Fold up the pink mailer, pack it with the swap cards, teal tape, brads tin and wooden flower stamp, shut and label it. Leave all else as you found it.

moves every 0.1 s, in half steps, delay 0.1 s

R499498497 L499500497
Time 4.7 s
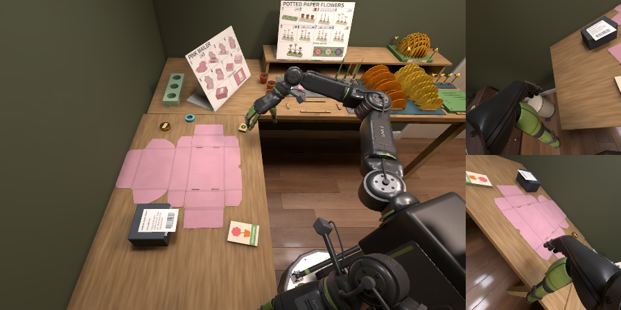C551 R536656420500600501406500467096t515488623i521606624m504606625r487607622l472604602e626617402 L533638259499600500594501534096t515512623i521394624m504394625r487393622l472396602e580598194

R499494497 L501496498
R501484498e497488501 L501486498e498486504
R501472498e497474501 L501472498e498472504
R501460498e497462501 L499462497e498462504
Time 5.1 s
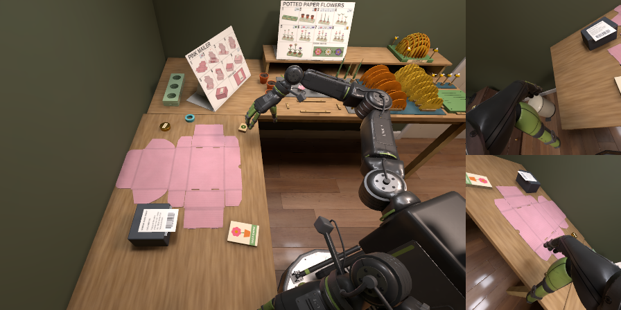C551 R536653420500600500406500467096t515488623i521606624m504606625r487607622l472604602e626614402 L533635259499600500594501534096t515512623i521394624m504394625r487393622l472396602e581595194

R499452497e497458501 L499454497e498458504
R499442497e496454500 L499444497e500452504
R499448497e497456501 L501448498e500454504
R501456498e497460501 L501456498e498456504
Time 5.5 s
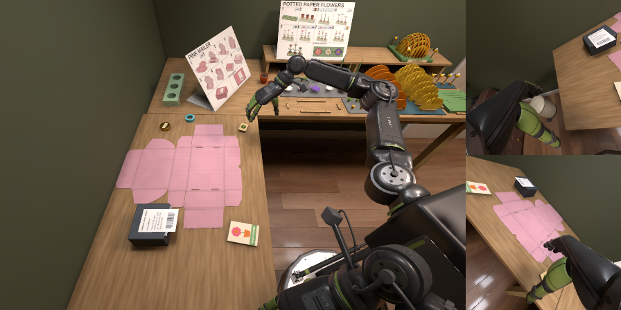C551 R536643420500600501406500467096t515488623i521606624m504606625r487607622l472604602e626607402 L533625259499600500594501534096t515512623i521394624m504394625r487393622l472396602e581588194

R501458498e497460501 L501460498e498458504
R499456497e497460501 L499460497e498458504
R499456497e497460501 L499458497e498458504
R501456498e497458501 L499456497e498458504
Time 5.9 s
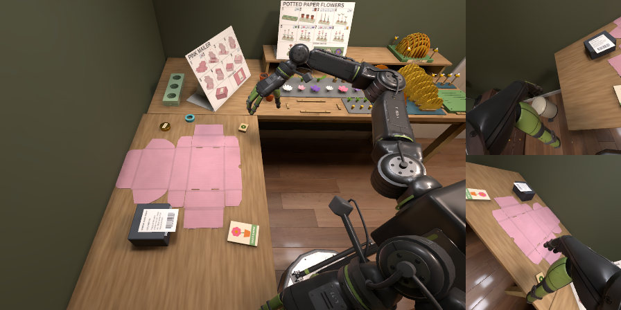C551 R536634420500600500406500467096t515488623i521606624m504606625r487607622l472604602e626598402 L533617259499600500594501533096t515512623i521394624m504394625r487393622l472396602e581579194

R502458496e500460500 L501458498e498458504
R501456498e497460501 L501458498e498458504
R501454498e497458501 L501458498e498458504
R501458498e497460501 L501458498e498458504
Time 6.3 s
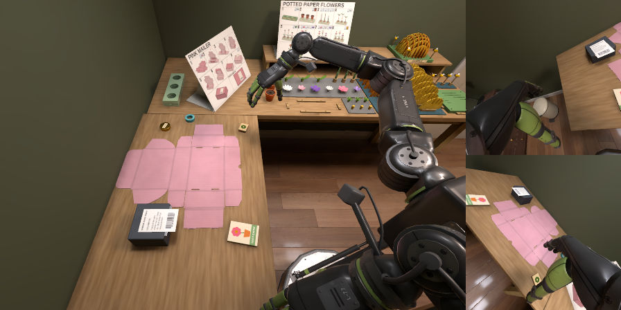C551 R536625420500600500406500467096t515488623i521606624m504606625r487607622l472604602e626589402 L532608259499600500594501534096t515512623i521394624m504394625r487393622l472396602e581570194

R502458496e497460501 L501460498e498458504
R499460497e497460501 L501462498e498460504
R501466498e499462502 L502468496e497464501
R501480498e499476502 L502480496e497476501
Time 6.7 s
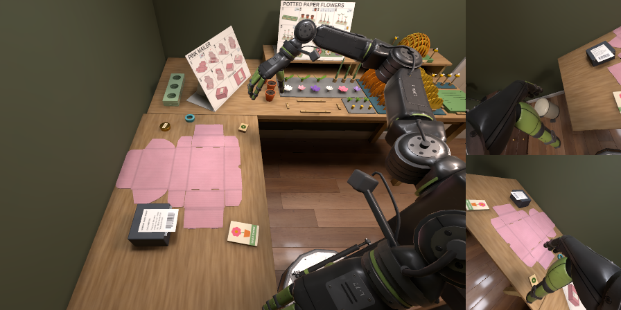C551 R536616420500600500406500467096t515488623i521606624m504606625r487607622l472604602e626578402 L533599259499600500594501533096t515512623i521394624m504394625r487393622l472396602e581559194

hold
hold
hold
hold
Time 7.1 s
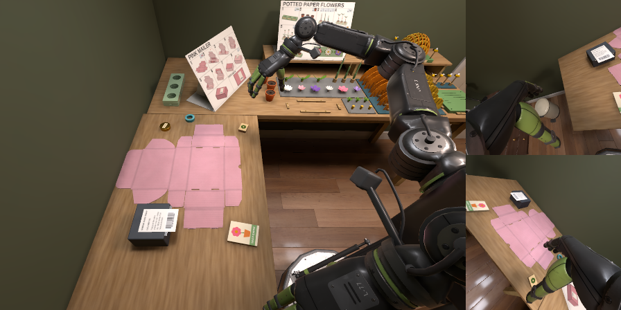C551 R536615420500600500406500467096t515488623i521606624m504606625r487607622l472604602e626577402 L532598259499600500594501534096t515512623i521394624m504394625r487393622l472396602e581558194

hold
L501498498 B500499500
B498495498
B496489495
B493482491
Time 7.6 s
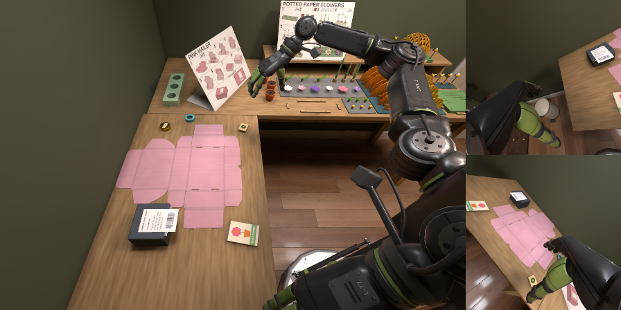C551 R536615421500600501406500467096t515488623i521606624m504606625r487607622l472604602e627577403 L532598260499600500594501533096t515512623i521394624m504394625r487393622l472396602e580558195

B491475488
B488469486
B486463484
B484458481
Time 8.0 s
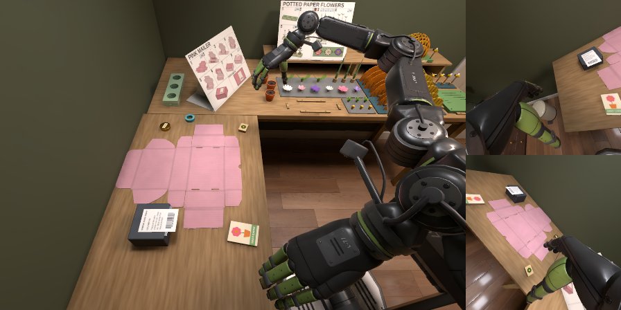C551 R541615435500600501405500470096t515488623i521606624m504606625r487607622l472604602e630577414 L532598274499600500595501530096t515512623i521394624m504394625r487393622l472396602e578558208

B483454479
B481451477
B480448476
B479446475
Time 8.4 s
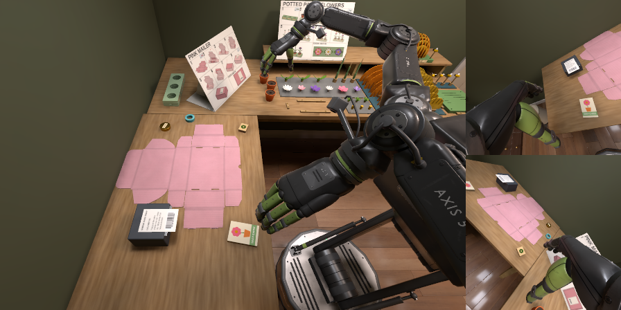C551 R551615461500600501403500476096t515488623i521606624m504606625r487607622l472604602e640577435 L532598302499600500597501524096t515512623i521394624m504394625r487393622l472396602e574558232

B478444474
B478443474
B478443474
B478444474
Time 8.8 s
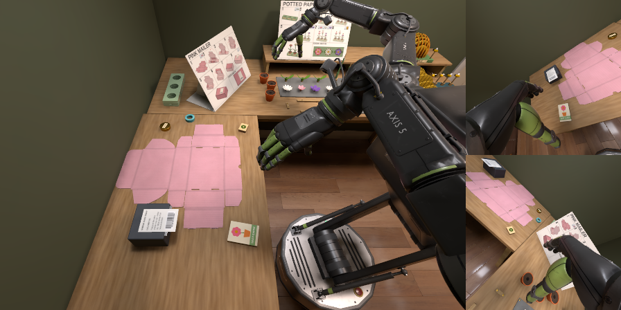C551 R569615497500600501401500484096t515488623i521606624m504606625r487607622l472604602e657577466 L537598340499600500599501516096t515512623i521394624m504394625r487393622l472396602e572558270

B479445474
B480448476
B481451478
B483455480
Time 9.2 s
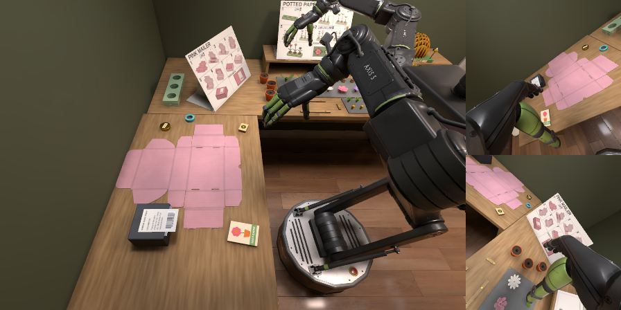C551 R585615523500600500400500491096t515488623i521606624m504606625r487607622l472604602e668577483 L542598368499600500600501509096t515512623i521394624m504394625r487393622l472396602e572558293

B485460481
B487465484
B489471486
B491477489
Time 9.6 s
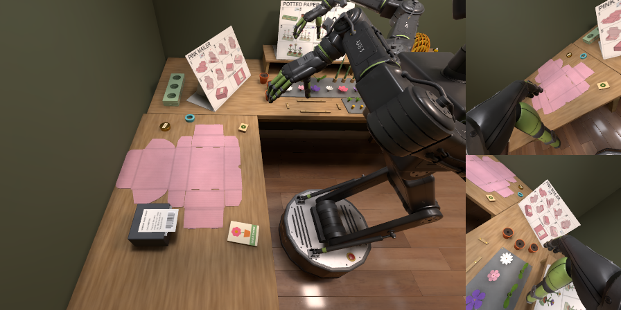C551 R601615547500600500400500497096t515488623i521606624m504606625r487607622l472604602e682576503 L548598395499600500600501503096t515512623i521394624m504394625r487393622l472396602e574558319

B493483492
B496489496
hold
hold
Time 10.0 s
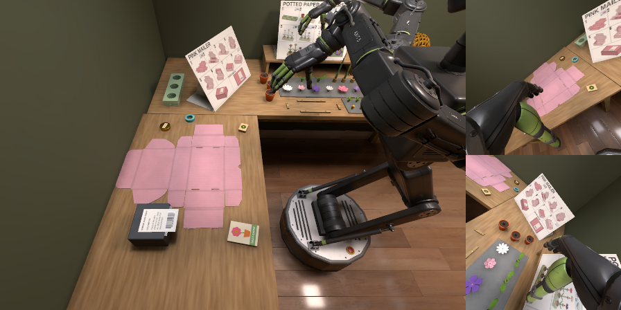C551 R606615554500600500400500499096t515488623i521606624m504606625r487607622l472604602e686576507 L551598403499600500600501501096t515512623i521394624m504394625r487393622l472396602e575558325

hold
hold
hold
hold
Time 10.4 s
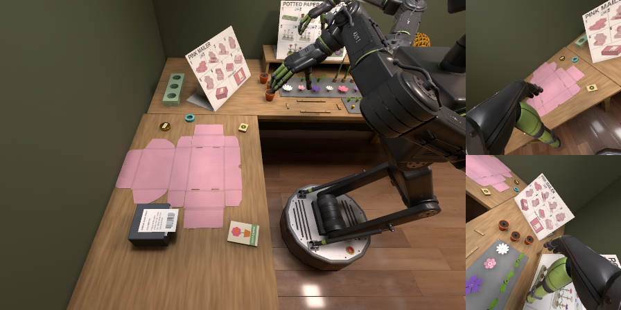C551 R606615554500600501400500499096t515488623i521606624m504606625r487607622l472604602e686577508 L550598402499600501600501501096t515512623i521394624m504394625r487393622l472396602e575558325

hold
hold
hold
R469514456500504500500t500506501i500494501m500493500r500493500l500495503 L482530451500526500500t500496501i500505501m500505500r500505500l500503502
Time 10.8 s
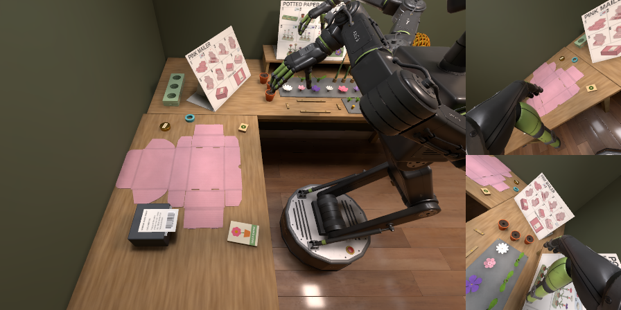C551 R606615554500600500400500499096t515488623i521606624m504606625r487607622l472604602e686577508 L551598403499600500600501501096t515512623i521394624m504394625r487393622l472396602e575558325

R436530417500508500500t500512501i500488501m500488500r500488500l500491505 L466562409499552502500
R420534393500510500500t500513501i500486501m500488500r500488500l501491504 L455578382499562502500t500496501i500505501m500505500r500505500l500503502
R422534394502510501500t500512500i500489500m500488500r500488500l501490504 L458578381500562500500t500495501m500501500r500503500l500502501
R423538401499508502500t500505500i500499500m500497500r500494500l500494502 L459578388498562499500t500491502i500504501m500501500e549576373
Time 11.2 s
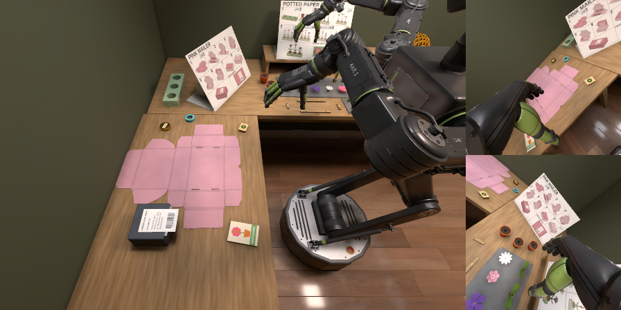C551 R595621540500600500400500504080t515499624i521593626m504595625r488595622l472596607e686574507 L545608388498600500596502471094t515508624i521400625m504399625r488398622l472399604e576570303

R426538404499508502500t500510500i500496500m500497500r500494500l500495502 L461576394497562501500t500497501i500501500m500501500
R427538407499510502500t500505500m500495500r500496500l500496501 L462574396499562502500t500495501i500502500m500502500
R428536405499510502500m500495500r500496500 L463572394499560502500t500494500i500503500m500503500
R428534405500510500500i500501500m500499500 L461570394499558502500
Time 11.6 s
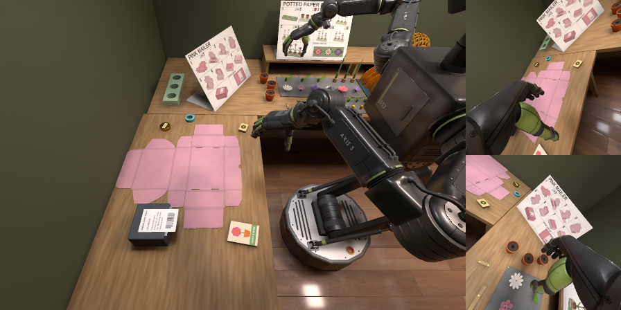C551 R579629520499600501401499510063t515509624i521587626m504589625r488587622l472588609e677568510 L536625365498600500573501432086t515502626i521403626m504400625r488400622l472400605e587586279

R429534408500508500500t500513499i500494500m500498500 L462568396498558504500t500507498i500497499m500499500
R429534408499508502500t500501500i500500499m500499500 L464570397498560504500
R429534408501510503500t500497500i500498500m500498500 L464570397499560502500m500499500
R429534408502510501500 L462570396499560502500
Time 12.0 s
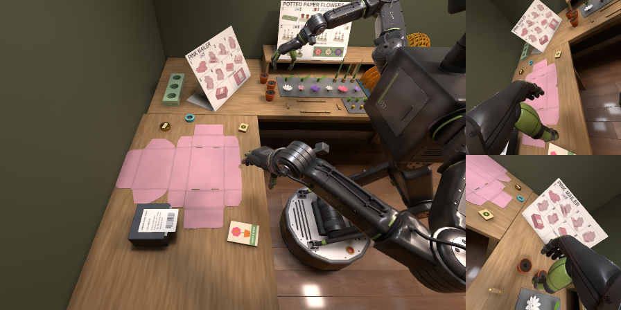C551 R563637499499600500401499516053t515516624i521583625m504585625r488585622l473587609e659573517 L527640342497600500539501408087t515503625i521402625m504401625r488400622l472400605e594597272

R428534405502508501500 L462570396498560504500t500501500
R426534404501508503500 L467562407498554504500e459520543
R425536402501508503500e369618469 L474550425497544501500
R424536399501508503500e369602449 L483530449497530501500
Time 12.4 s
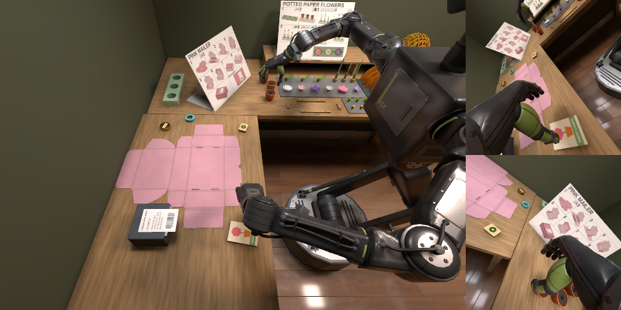C551 R547645480498600501403498523059t515510624i521584626m504584625r488585622l473587609e634598520 L519655321496600501498501400090t515506624i521401625m504401625r488400622l472400605e589604278

R425536397502508501500 L495512476499514502500
R429536399502508501500 L501500494
R430534401501508503500
R437530414501506503500
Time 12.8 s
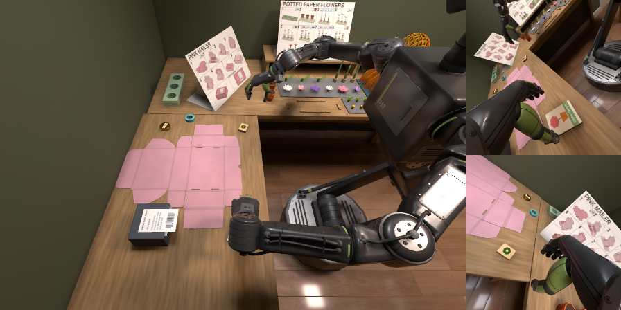C551 R530654459498600501405498530059t515510624i521584626m504584625r488585622l473587609e607617506 L516660315495600502484501401090t515506624i521401625m504401625r488400622l472400605e585605283

R453524433501506503500
R470514459
hold
R501500498
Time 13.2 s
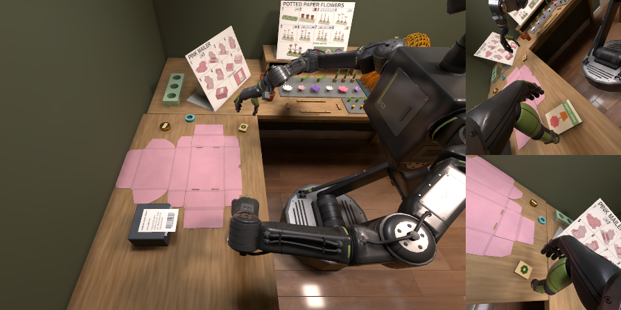C551 R519659444497600502406497534059t515510624i521584626m504584625r488585622l473587609e594625492 L516660315495600501484501401090t515506624i521401625m504401625r488400622l472400605e585605283

hold
hold
hold
hold
R504496502
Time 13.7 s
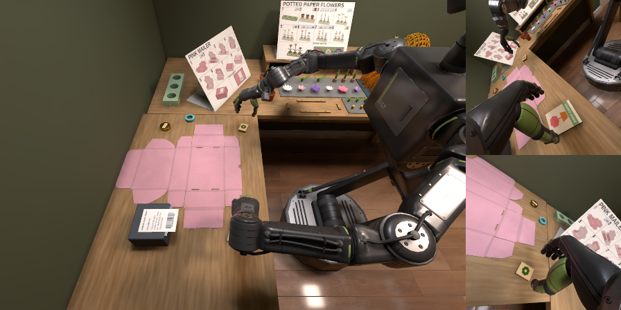C551 R519659444497600502406496534059t515510624i521584626m504584625r488585622l473587609e594625492 L516660315495600501484500401090t515506624i521401625m504401625r488400622l472400605e585605283

R504496502 L504496500
hold
hold
hold
R500524500 L500522500
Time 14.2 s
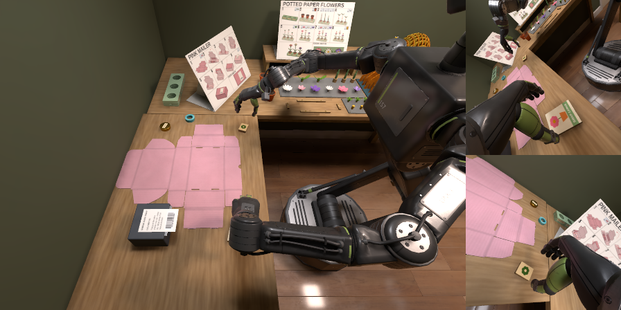C551 R519659444497600502406496534059t515510624i521584626m504584625r488585622l473587609e594625492 L517659314495600501484500401090t515506624i521401625m504401625r488400622l472400605e585605283

R498548499e504514495 L496548498500502500500
R498562499e507518494 L495560496500504500500
R498558499e508520492 L496558498
R501560498e508522492 L498558499499502502500
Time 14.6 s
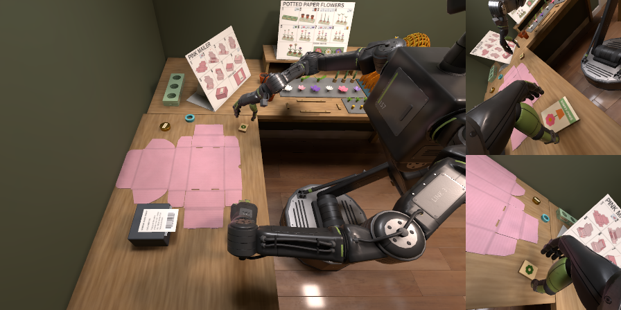C551 R518668444497600502406496534059t515510624i521584626m504584625r488585622l473587609e595627492 L515668314495600502483501401090t515506624i521401625m504401625r488400622l472400605e583609287

R501556498 L501556498
R502548501 L503548499
R502536501 L502534501
R503520499 L502518501
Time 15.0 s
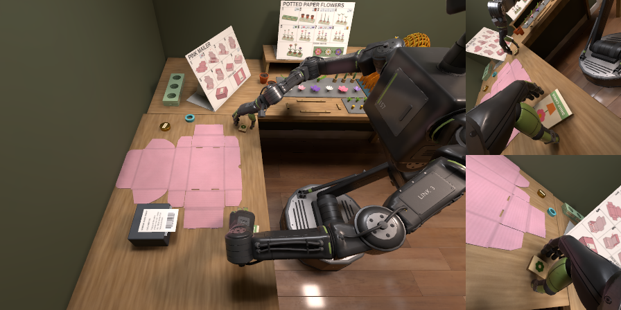C551 R518680443497600502406496534059t515510624i521584626m504584625r488585622l473587609e597632490 L515680314495600501482500402090t515506624i521401625m504401625r488400622l472400605e581614292

L502504501
R502498501
Rt500506500i500495500m500494500r500494500l500495500 Lt500493500i500508500m500506500r500506500l500502501
Rt500512500i500489500m500488500r500488500l500489500 Lt500487500i500514500m500512500r500512500l501506503
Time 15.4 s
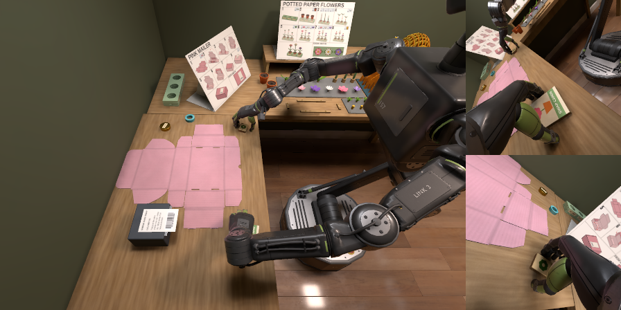C551 R518683443497600502406496534059t515510624i521584626m504584625r488584622l473586610e597633490 L515683313495600501482500402089t515506624i521402625m504401625r488401622l472400605e580616294

Rt500512500i500489500m500488500r500488500l500490500 Lt500488500i500513500m500512500r500512500l501506503
Rt500510500i500487500m500488500r500488500l500490500 Lt500488500i500500501m500512500r500512500l500508503
Rt500510500i500488500m500488500r500489500l500490500 Lt500499500i500501500l500511502
Rt500500499i500498499m500500499r500497500l500493500 Lt500494500i500505500m500499500r500501500
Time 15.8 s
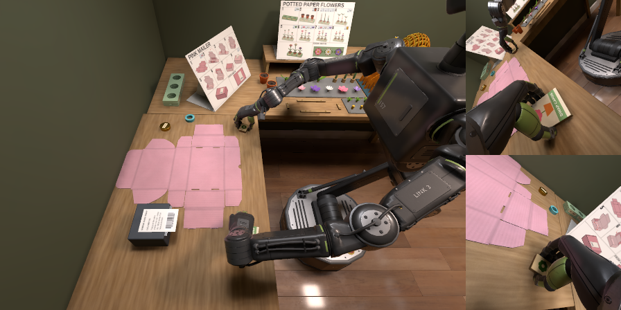C551 R518683443497600502406496534034t515520625i521570627m504569626r487568622l472571610e597633490 L515683313495600501482500402068t516496624i521411626m504414626r487415622l472412609e580616294

Rt500507498i500498498m500501498r500498499 Lt499486500i500509500m500499500
Rt500514497i500496498m500500499r500498499 Lt499481500i500508500m500500499r500501500
Rt501516496i500494498m500497499r500499500 Lt500484500m500503500r500501500
Rt500516497i500492499m500496499l500499500 Li500509499m500504499l500501500
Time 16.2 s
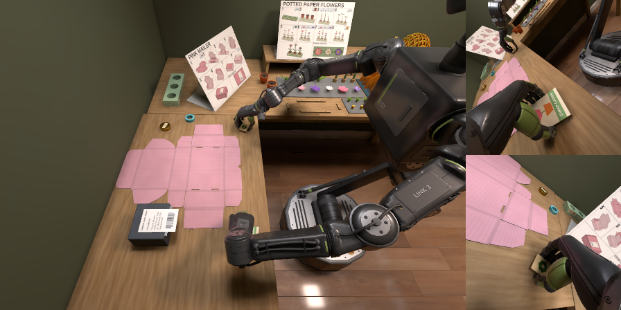C551 R518683443497600502406496534034t516521624i521570625m504570625r487568622l472567610e597633490 L515683313495600501482500402066t515493625i521413625m504412625r487413622l473416609e580616294

Rt500515497r500498499 L504496502t500485499i500510500
R500490500 L504490502
R502480501 L503482499
R502472501t499514497m500496499 L503472499
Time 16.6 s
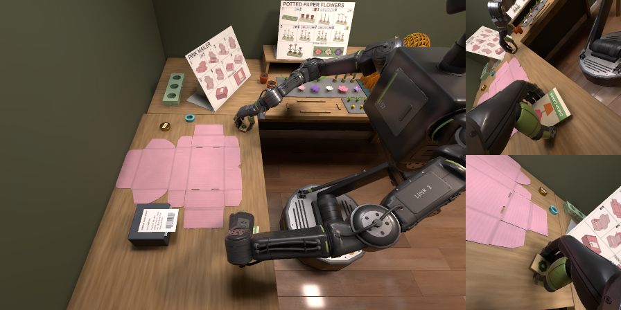C551 R518682443497600502406496534033t516522624i521570626m504570625r487569622l472567610e597633490 L515682314495600501482500402065t515494625i521413625m504413625r487413622l473417609e581615294

R502470501 L504468502
R502478501 L504478502
hold
R502498501
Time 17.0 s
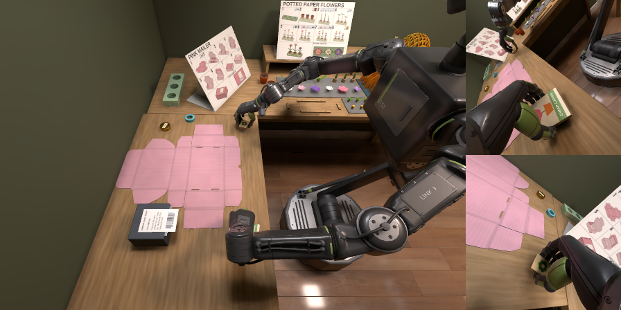C551 R518677443497600502406496534033t515522624i521570626m504570625r487569622l472567610e596631490 L515677313495600501482500402065t515494625i521414626m504413625r487413622l473417609e582613291

L502496501
R497498503 L502496496
R477494523498490499500 L499492473500492500500
R453488543498480499500 L497488446500484500500
R441488555500476500500 L495490432500480500500
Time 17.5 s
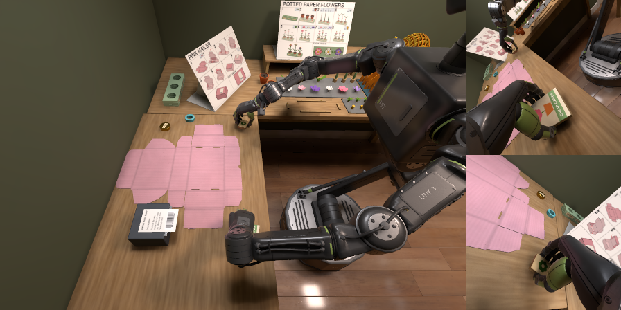C551 R514677446497600501404497529033t515522624i521570626m504570625r487569622l472567610e596629492 L514677309495600501486500401065t515494625i521413626m504413625r487413622l473417609e582613290

R441494555499476502500 L495496432499478502500
R443506556499478502500 L494508439496480505500
R447516551499480502500e485486494 L497522446495482507500
R463526534e485494489 L499528467495488507500
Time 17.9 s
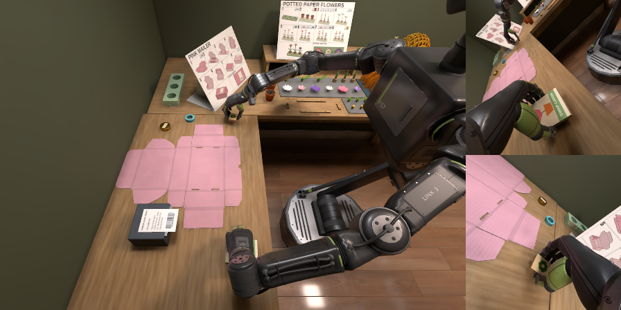C551 R503677457497600500401497514033t515522624i521570626m504570625r487569622l472567610e595626493 L512677297493600499499499400065t515494625i521414626m504413625r487413622l473417609e582612290

R481530518501496503500t499511498i500493498r501499500 L503528484495494507500t500489500i499507500m500503500
R496522505t500504500i500498500m500499500r500499500 L504516495t500496500i500502500m500501500r500501500
Rt500499500i500501500m500501500r500501500l500501500 L504502500t500501500i500499500m500499500r500499500l500499500
R503498499500500500500t500497500i500504500m500504500r500503500l500504500 Lt500503500i500497500m500497500r500496500l500497500
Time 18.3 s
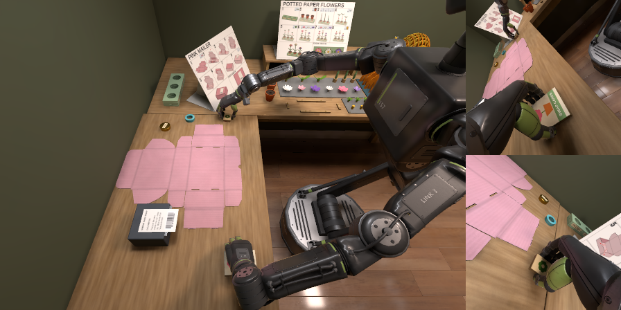C551 R497683462497600500400497509034t515521624i521570626m504570625r487569622l472567610e593626491 L512683292490599496505497400066t515494625i521413625m504413625r487413622l473417609e583615290

Rt500496500i500505500m500505500r500505500l500506500 Lt500505500i500495500m500495500r500494500l500495500
Rt500492500i500509500m500508500r500510500l500514500 Lt500507500i500492500m500493500r500493500l500490498
Rt500495500 Lt500505500i500492500
Ri500504500l500508499 Li500494500
